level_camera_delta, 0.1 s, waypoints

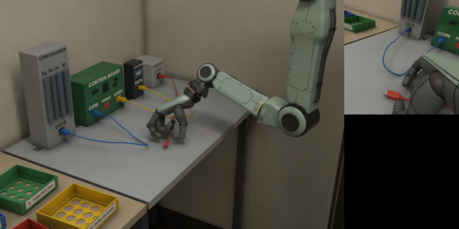R -22 766 1430, -10 88 -46, -98 1 22, 20, tips 22 29 129, 23 82 130, 8 52 89, -14 48 79. Camera 782, 0 42 91, 100 0 0

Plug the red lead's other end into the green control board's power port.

R499517492501500501495t500503500i501493500m500500500r500500499
